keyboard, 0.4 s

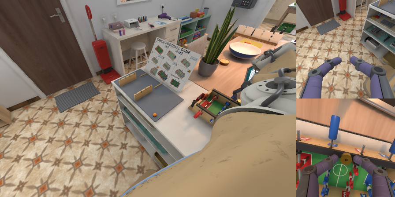R 572 553 477, 0 100 0, 79 0 -61, 32, tips 0 -24 146, 0 24 147. L -544 437 -26, -7 64 76, 100 0 9, 17, tips 0 17 146, 0 -17 146. Base. Head -40 48. Camera 653, 0 74 67, 100 0 0

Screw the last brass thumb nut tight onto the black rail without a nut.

R> q20 x12 thumb 0 7 0 index 0 -7 0
